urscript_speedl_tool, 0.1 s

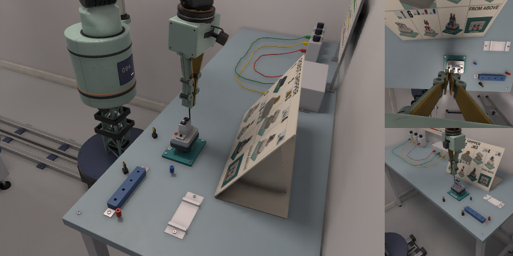R 0 455 722, -5 100 4, -50 0 -87, 3. Camera 629, 1 61 79, 100 -2 0

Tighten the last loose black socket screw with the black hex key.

speedl(in_tool([0.003, 0.009, 0.000, 0.04, 0.03, 0.72]), a=5)
rq_move(255)
